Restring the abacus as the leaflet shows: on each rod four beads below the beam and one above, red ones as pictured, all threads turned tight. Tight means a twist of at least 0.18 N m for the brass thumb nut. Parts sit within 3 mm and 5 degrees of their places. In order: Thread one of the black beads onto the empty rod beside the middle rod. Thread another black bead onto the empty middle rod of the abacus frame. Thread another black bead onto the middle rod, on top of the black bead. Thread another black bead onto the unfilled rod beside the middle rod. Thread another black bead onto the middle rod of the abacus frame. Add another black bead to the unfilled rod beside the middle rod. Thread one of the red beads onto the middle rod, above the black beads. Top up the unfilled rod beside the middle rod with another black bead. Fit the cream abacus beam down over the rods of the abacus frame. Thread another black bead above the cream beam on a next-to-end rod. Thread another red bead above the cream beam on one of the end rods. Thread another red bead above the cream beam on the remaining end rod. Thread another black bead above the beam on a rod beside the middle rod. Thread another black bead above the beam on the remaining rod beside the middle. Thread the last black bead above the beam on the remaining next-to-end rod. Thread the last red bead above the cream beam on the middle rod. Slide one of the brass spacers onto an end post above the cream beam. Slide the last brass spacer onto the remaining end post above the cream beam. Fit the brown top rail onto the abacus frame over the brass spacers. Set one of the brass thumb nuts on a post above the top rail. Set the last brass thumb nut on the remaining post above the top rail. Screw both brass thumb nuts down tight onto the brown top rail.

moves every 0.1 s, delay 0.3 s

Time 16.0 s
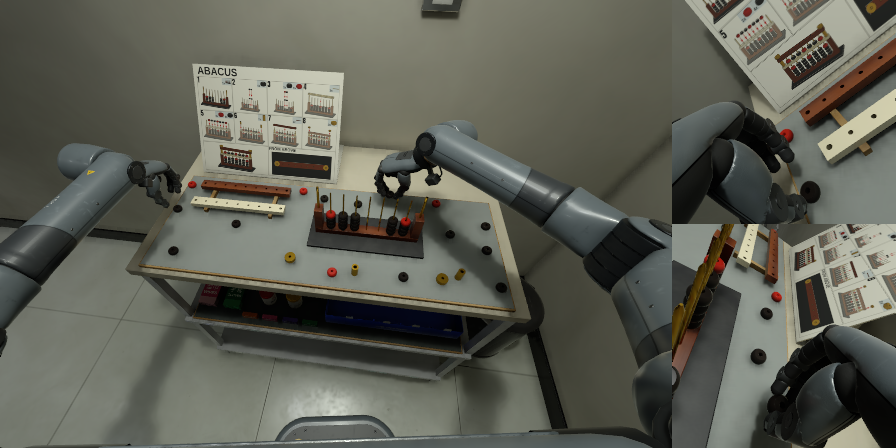C552 R536641385500600500415500552017t517528624i525561624m506561625r487542561e596578296 L392643384500600500487500401034t517478624i526428624m506428624r487460567e391586271

R497478491500518501500
R497479491500519501500
R496480490499519500500e506497496
R496482489499518500500e504498497
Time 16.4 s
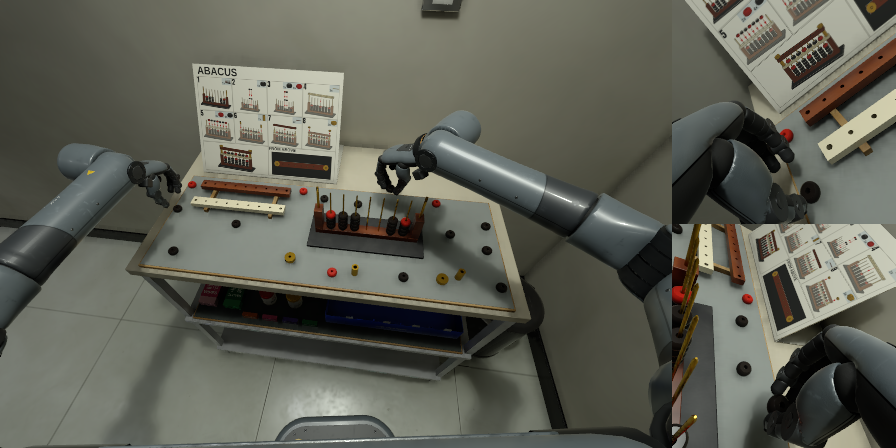C552 R534631382500600500432500573017t517528624i525561624m506561625r487542561e602576291 L392643384500600500487500401034t517478624i526428624m506428624r487460567e391586271

R495483487500518500500e503500497
R494485485500518500500
R494487483500518500500
R493488482500518500500
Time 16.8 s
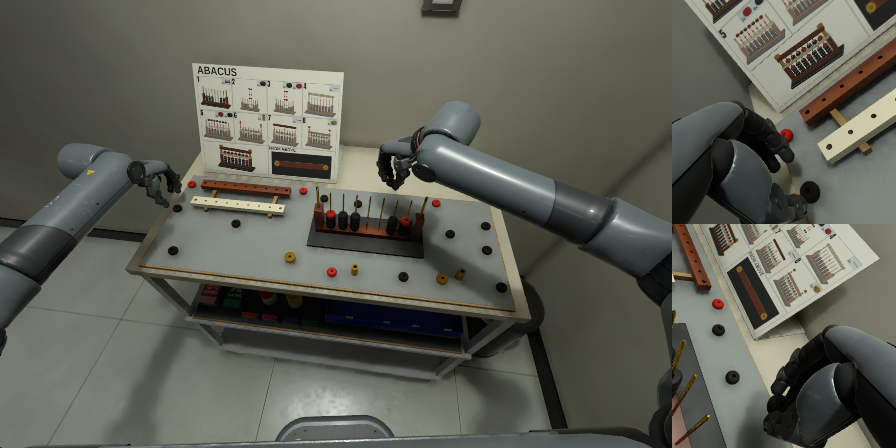C552 R533622377500600500455500589016t517528624i525561624m506561625r487542561e605576289 L392643384500600500487500401034t517478624i526428624m506428624r487460567e391586271

R493489481499518500500
R493490480499518500500
R493490481500517500500
R493492483500515500500
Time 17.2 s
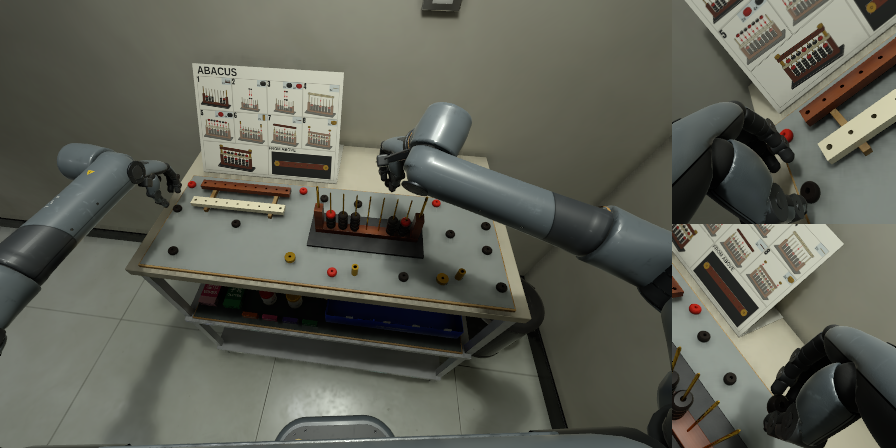C552 R530616370500600500481500598016t517528624i525561624m506561625r487542561e605577288 L392643384500600500487500401034t517478624i526428624m506428624r487460567e391586271

R495497487499511500500
R497502492499506500500
hold
R500502499500501499500
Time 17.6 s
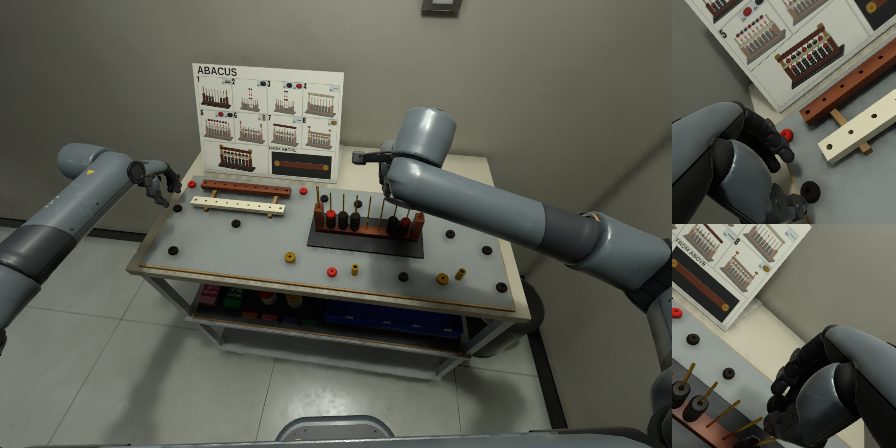C552 R528612362499600501507499600016t517528624i525561624m506561625r487542561e603580289 L392643384500600500487500401034t517478624i526428624m506428624r487460567e391586271

hold
R500500500
R500500501
R500505502
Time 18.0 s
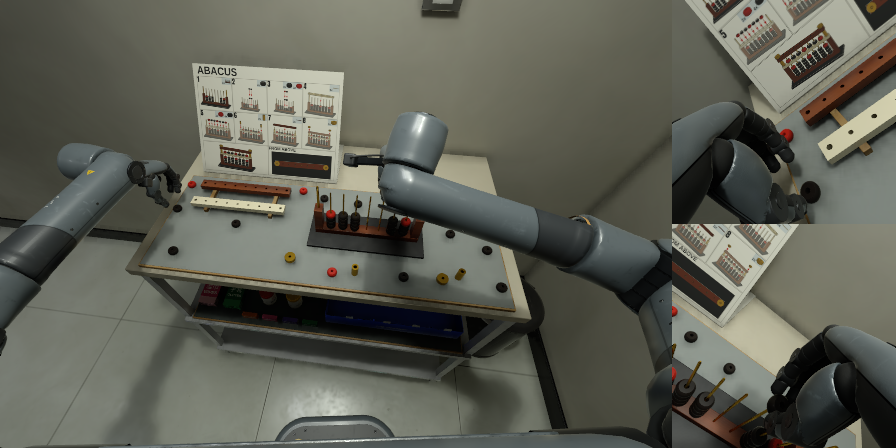C552 R527612360500600500513500599016t517528624i525561624m506561625r487542561e601581290 L392643384500600500487500401034t517478624i526428624m506428624r487460567e391586271

R501510503
R501512503
R500512501t502506498i500498500m500496498
R500514500e501502497
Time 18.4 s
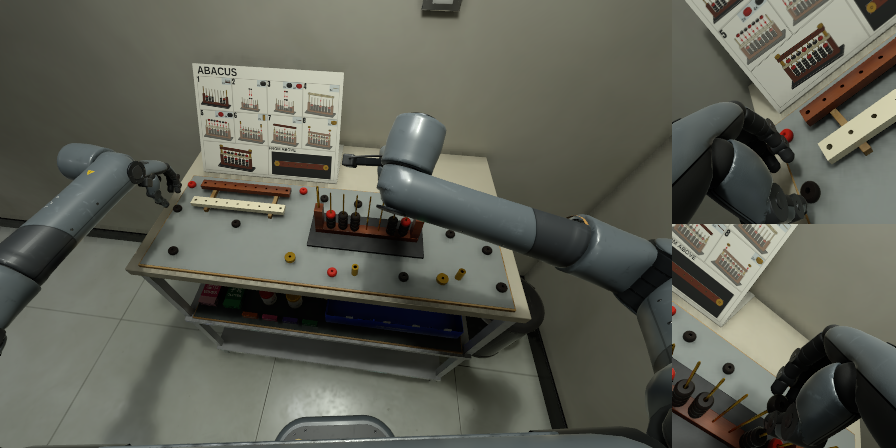C552 R527613361500600500513500599016t517528624i525561624m506561625r487542561e601581290 L392643384500600500487500401034t517478624i526428624m506428624r487460567e391586271

R500517500e501502497
R500519500
R500518500
R500511499
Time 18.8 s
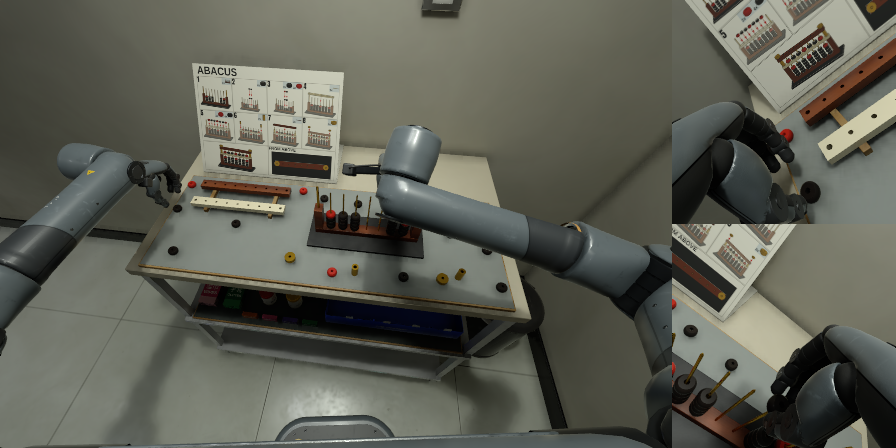C552 R527619361500600500513500599016t518528624i525561625m506560624r487542561e601583289 L392643384500600500487500401034t517478624i526428624m506428624r487460567e391586271

hold
Rt499506499m500497499
R500500500
Rt499504499i500498499m500498499
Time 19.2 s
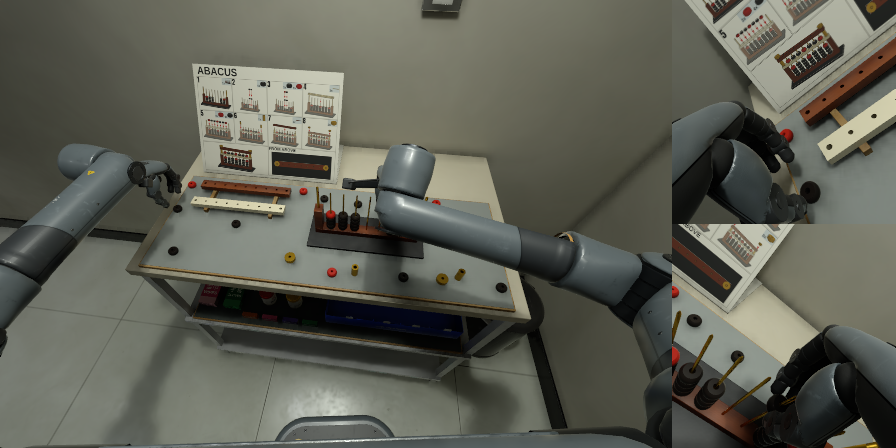C552 R527626361500600500513500599016t518528623i525562625m506560624r487542561e601585287 L392643384500600500487500401034t517478624i526428624m506428624r487460567e391586271

R500499500t501502500i500499500m500499500
R500497500t501500500i500501500m500501500
R500488500500499500500t501499500i500502500
R500478500500497500500t500498500i500502500m500502500
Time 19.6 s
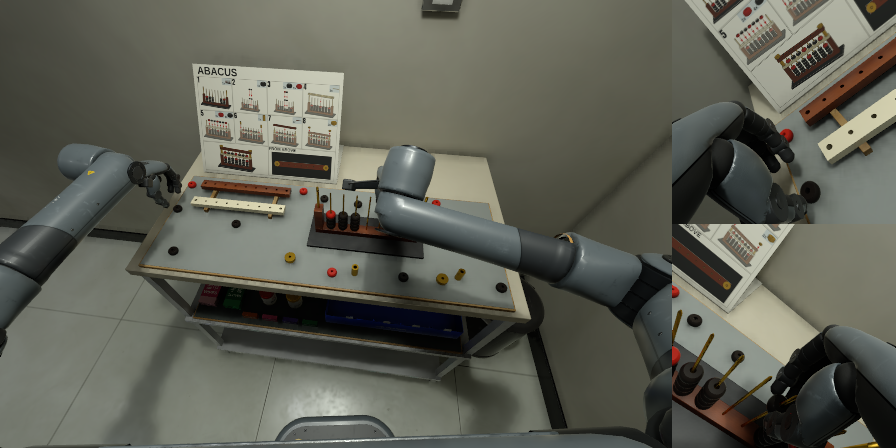C552 R527626361500600500513500599017t517528624i525561625m506560624r487542561e601585287 L392643384500600500487500401034t517478624i526428624m506428624r487460567e391586271

R499468503500494500500t500497500i500503500m500502500
R497464508500492500500t500493500i501509500m500509500r500499502
R492471519500488500500t499495500m500509500r500499504
R487483529500484500500t499498500r500499505
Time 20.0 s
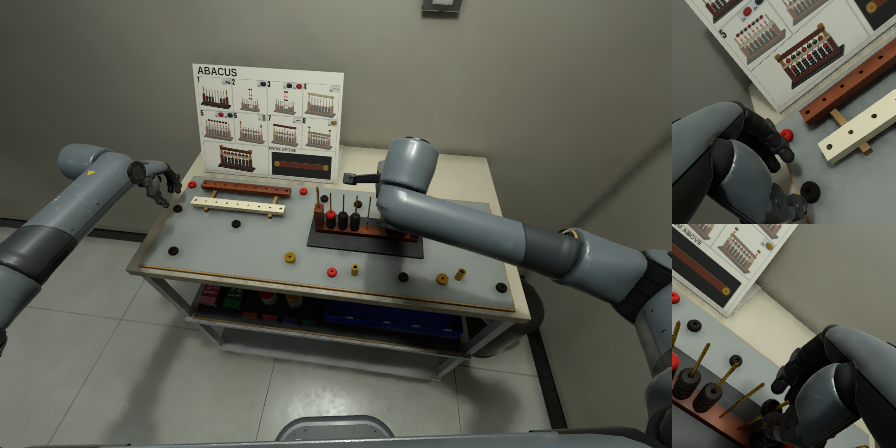C552 R527621361500600500511500599019t518526624i525563625m506562624r487542561e601583288 L392643384500600500487500401034t517478624i526428624m506428624r487460567e391586271

R485490535500482500500m500503500e488487517
R485492537500481500500
R486498533500483500500m500501500r500500501
R488506528500485501500
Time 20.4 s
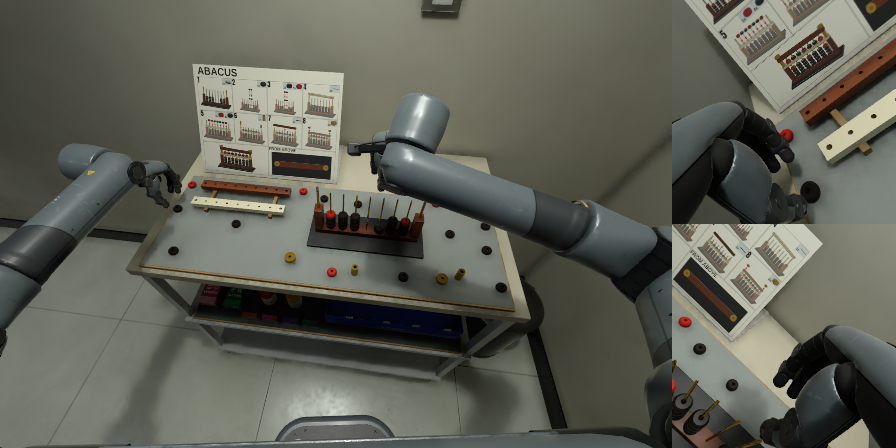C552 R524610367500600500496500600033t518521624i526571625m506570624r487541564e600578293 L392643384500600500487500401034t517478624i526428624m506428624r487460567e391586271

R492520521501489501500
R495533513501493500500
R498546506
R500553502501499500500
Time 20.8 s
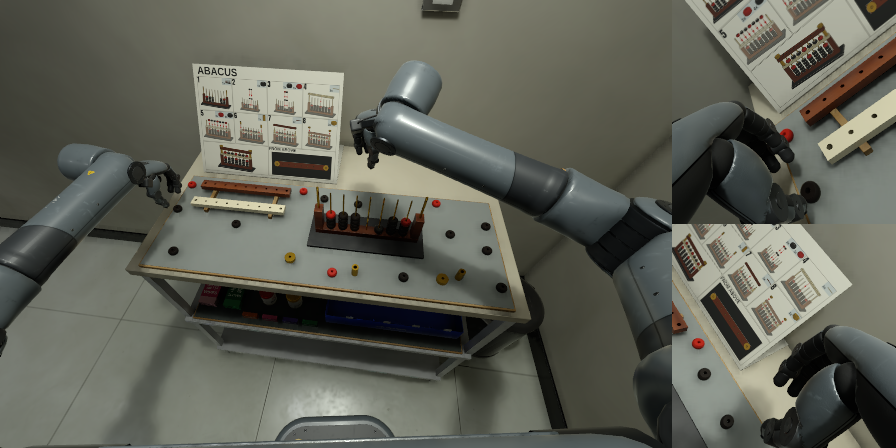C552 R518609383500600499468501595034t517522624i526572625m506572624r487540566e593574300 L392643384500600500487500401034t517478624i526428624m506428624r487460567e391586271

R500555500
R500551499e493518494
R500539499e495512496
R500526500
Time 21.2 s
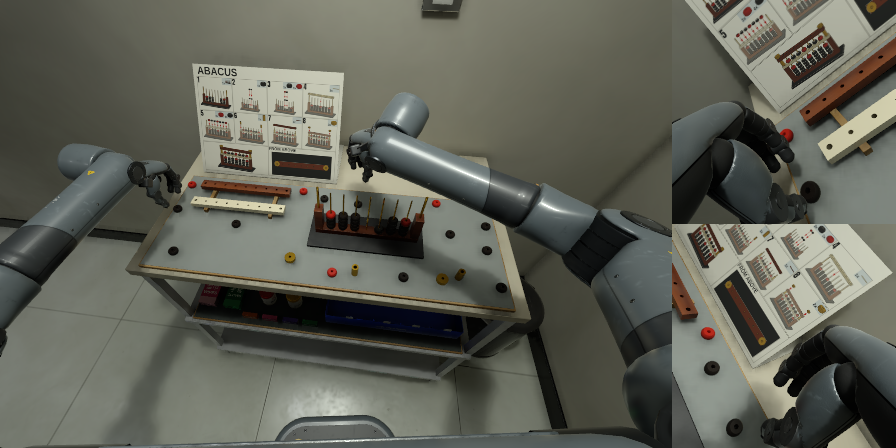C552 R516627387500600500462501592034t517522624i526572625m506572624r487541566e589580299 L392643384500600500487500401034t517478624i526428624m506428624r487460567e391586271

R500514500
R500504499
hold
hold
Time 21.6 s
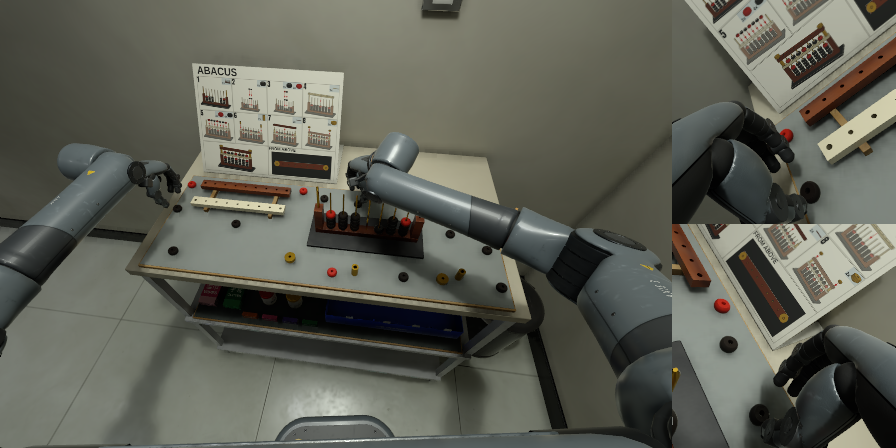C552 R516644387500600500462500592034t517522624i526572625m506572624r487541566e586586298 L392643384500600500487500401034t517478624i526428624m506428624r487460567e391586271

R500507500t500503500i500496500m500497500
R500514500t500506500i499494500m500495500
R500518500i499494500
R500518500t500505500i499494500m500495500
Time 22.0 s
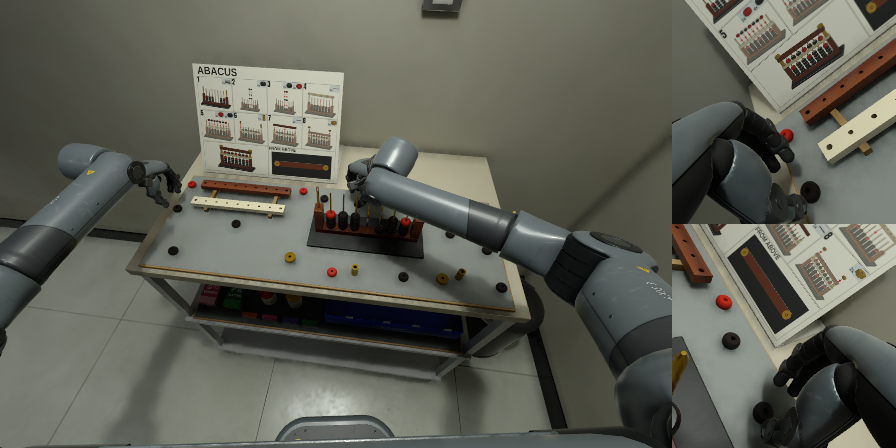C552 R516645387500600500462500592034t517522624i526572625m506572624r487541566e586587297 L392643384500600500487500401034t517478624i526428624m506428624r487460567e391586271

R500514500t500504500i499494500m500495500
R500508500t500504500i499494500m500495500
R501504500t500500499i500499500m500495500
Rm500495500
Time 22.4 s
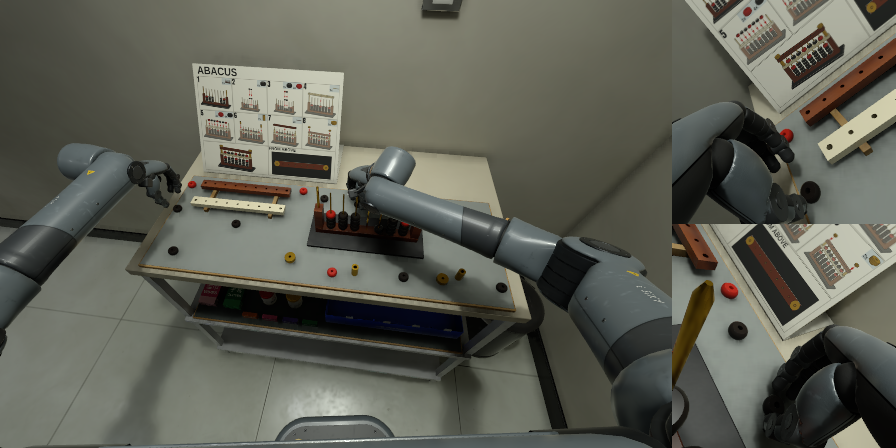C552 R516652387500600500462500592022t517527624i525565625m506567625r487541566e584589297 L392643384500600500487500401034t517478624i526428624m506428624r487460567e391586271

Rt500503500i500496499m500499500
Rt500507499i500495499m500499499r500500499
Rm500500499r500500497
hold
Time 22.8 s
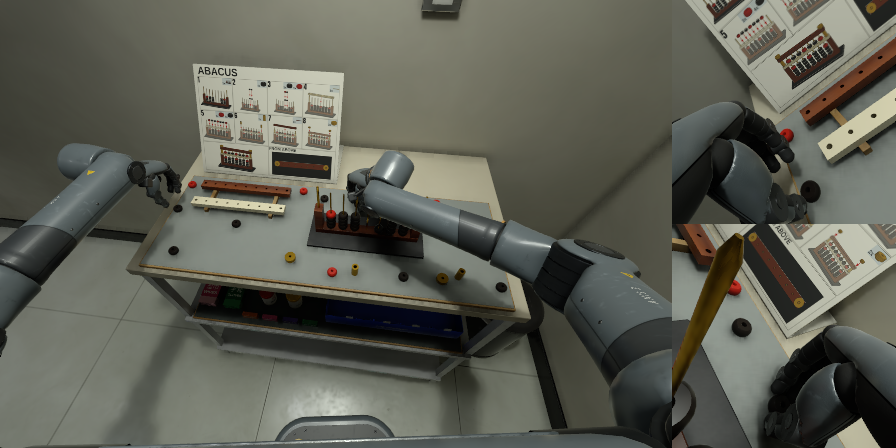C552 R516653387500600500462500592018t517527623i525562625m506562625r487541566e583590297 L392643384500600500487500401034t517478624i526428624m506428624r487460567e391586271

Rr500500497
hold
Rm500498499r500500497
hold
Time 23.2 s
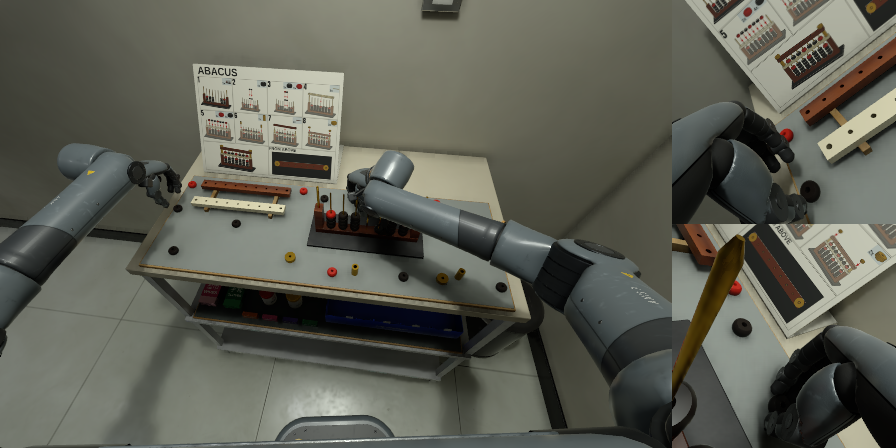C552 R516653387500600500462500592017t517528624i525561625m506562624r487541564e583590297 L393643384500600500487500401034t517478624i526428624m506428624r487460567e391586271

hold
R502502500
R502494499
R502481497500502500500
R502465491500508500500t501505499m500499500r500501500
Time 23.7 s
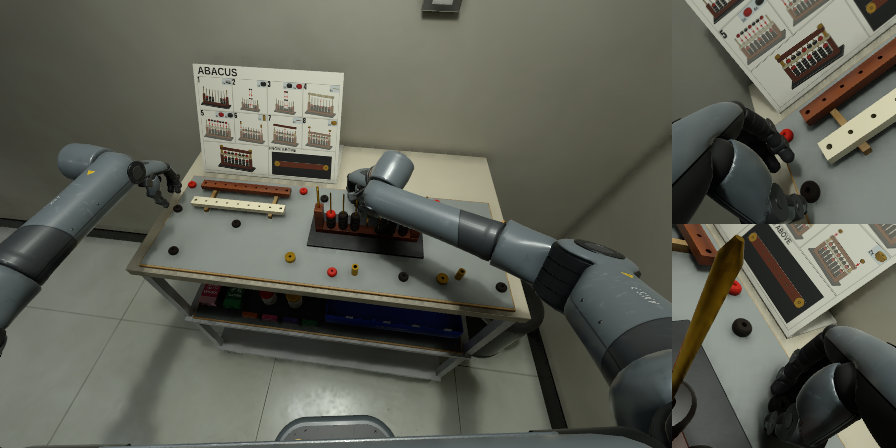C552 R516653387500600500462500592017t517528624i525562625m506562624r487541561e583590297 L393643384500600500487500401034t517478624i526428624m506428624r487460567e391586271

R502455483500513500500
R502449480500515500500e515490498
R502448479500516500500e512488500
R503448479499516500500t501506499m500498499
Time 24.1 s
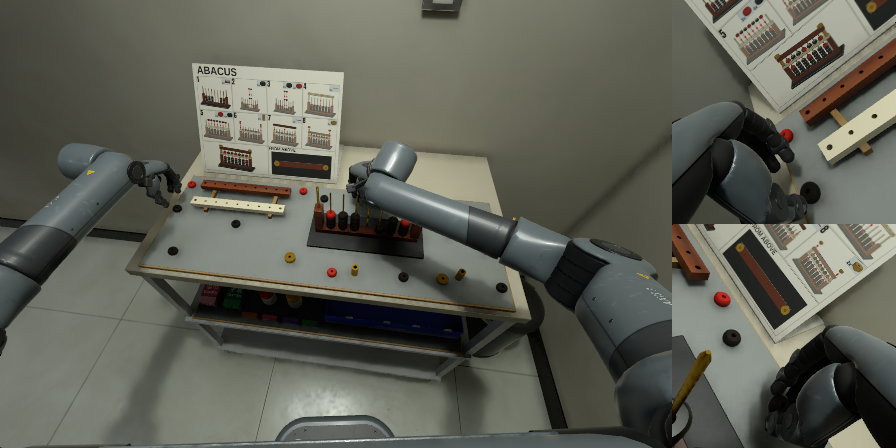C552 R516643384500600500469500595017t516528624i525561625m506562624r487541560e586588296 L392643383500600500487500401034t517478624i526428624m506428624r487460567e391586270

R503451477499517500500
R504463471499516500500
R504475467499515500500t502506499
R504490473499511499500
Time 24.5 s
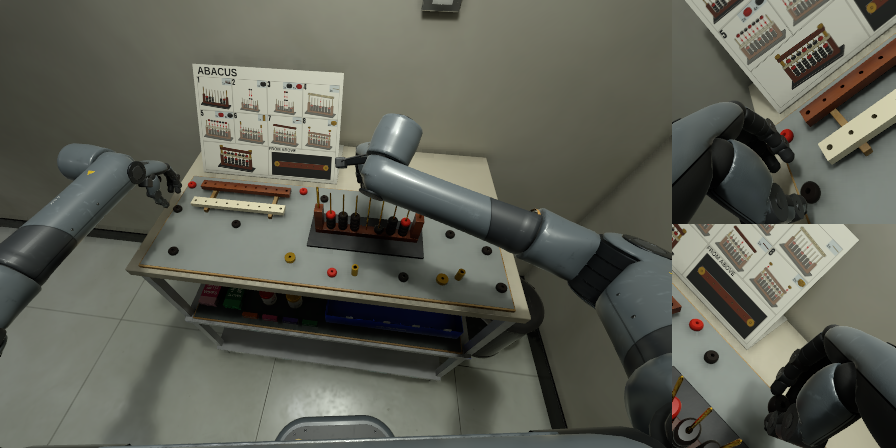C552 R518621375499600500492500600017t516528624i525561625m506562624r487541561e592585295 L392643384500600500487500401034t517478624i526428624m506428624r487460567e391586271

R503500482499506499500
R501504491
R500502497500501500500
hold
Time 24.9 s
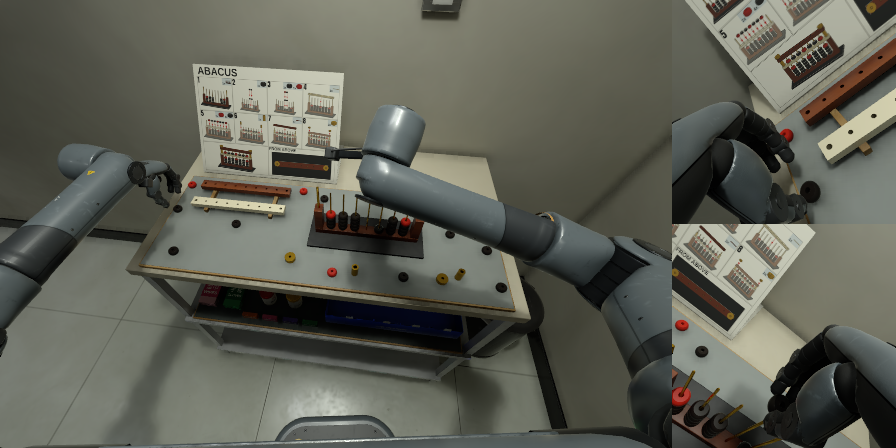C552 R519612363499600500511500599017t517528624i525562625m506562624r487541561e594585294 L392643384500600500487500401034t517478624i526428624m506428624r487460567e391586271

hold
R500504500
R500509501
R500511501
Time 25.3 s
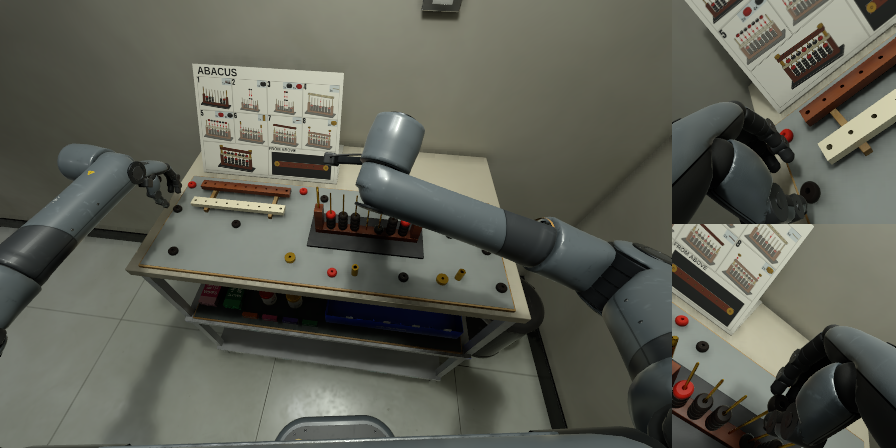C552 R520613362499600500513500599017t517529624i525562625m506562624r487541561e594586292 L393643384500600500487500401034t517478624i526428624m506428624r487460567e391586271

R500512500e501500499
R500515500
R500517500500500500500
R500519499t500505499m500499500r500500501
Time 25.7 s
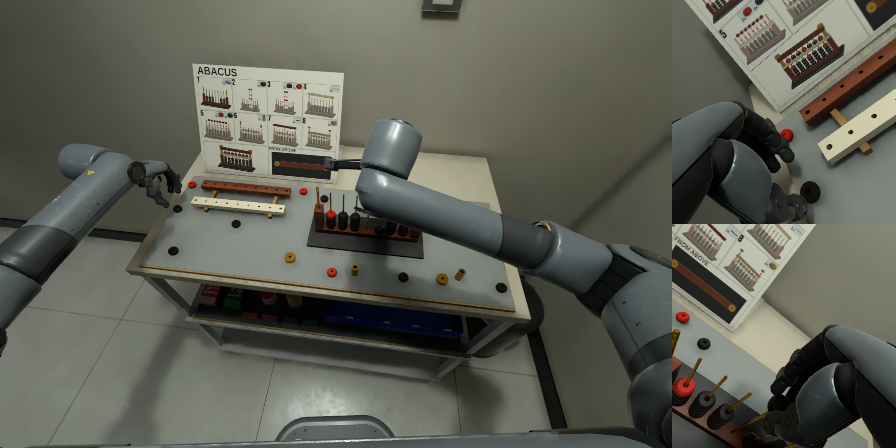C552 R519617362500600500513500599017t517529624i525562625m506562624r487541561e594587292 L392643384500600500487500401034t517478624i526428624m506428624r487460567e391586271

R500517500
R501511500
hold
R500500500
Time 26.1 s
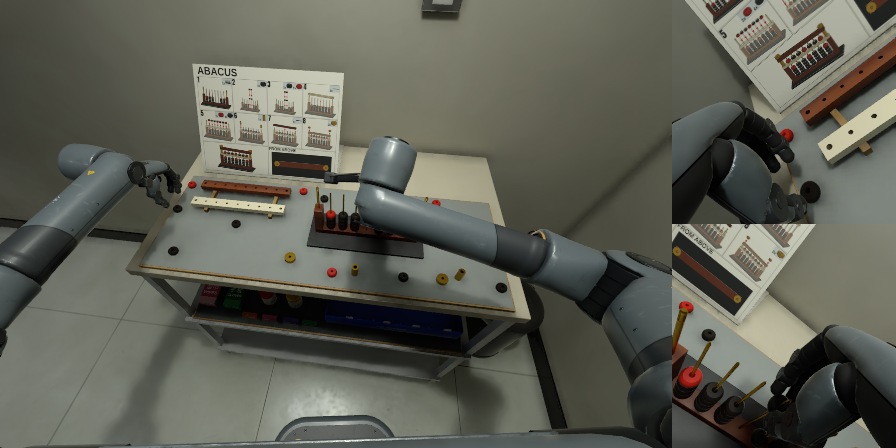C552 R519624362500600500513500599017t517528624i525562625m506562624r487541561e594588291 L392643384500600500487500401034t517478624i526428624m506428624r487460567e391586271

hold
Rt501504499i500497499 L500501500t500496500i500502500m500502500
Rt500501500i500499500m500499500 L501508498t500493500i500504500m500504500
R500497500t500499500i500501500m500501500 L502516497i500504500m500504500
R500489499t500499500i500502500m500502500 L502520497t500495500i500504500m500504500
R502480499t500498500i500502500m500503500 L501519499t500495500i500504500m500504500
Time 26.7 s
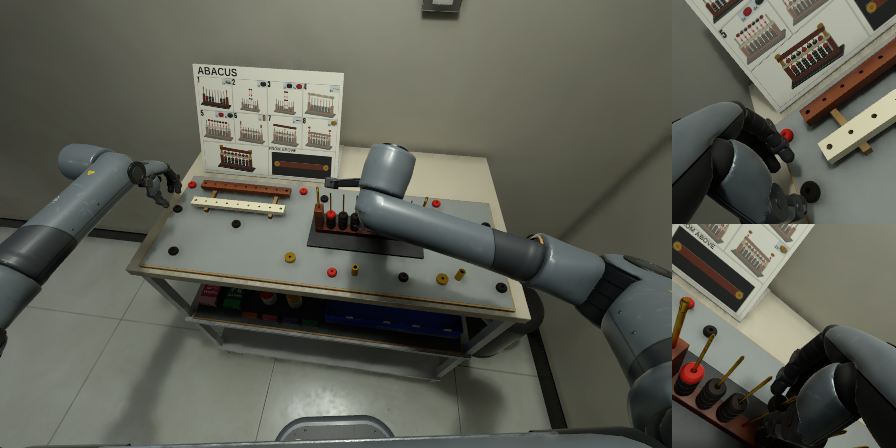C552 R520626362500600500513500599017t517528624i525561625m506562625r487541561e594589290 L392643384500600500487500401033t517478624i526428625m506428624r487460567e391586271

R507472496500499500500t500497500i500503500m500503500 L500515499t500495500i500504500m500504500
R513467493t500493500i501509500m500507500r500499502 L500509499t500495500i500505500m500505500
R523469488500499500500t500495500m500507500r500499504e521486492 L500504499t500495500i500505500m500505500
R532475483499498500500r500499504e529485483 Lt500498499i500501500m500500499
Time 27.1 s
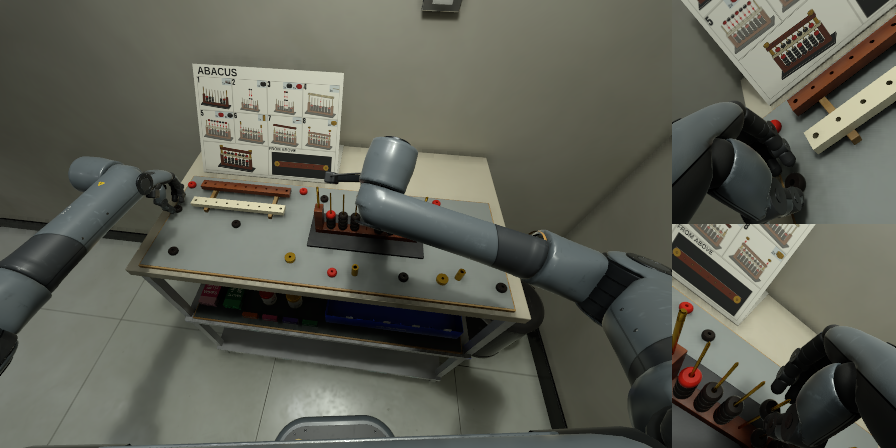C552 R520622362500600500513500599020t517527624i525563625m506564625r487541561e594588291 L393651383500600500487500401020t517470624i525434625m506433624r487460567e393589270

R539483480499498499500r500500503e534486474 Lt500495498i500501499m500501499r500500497
R543488478500498499500
R544494477500497500500r500500501 Lt501496499r500500497
R542498478499497500500 Lr500500497
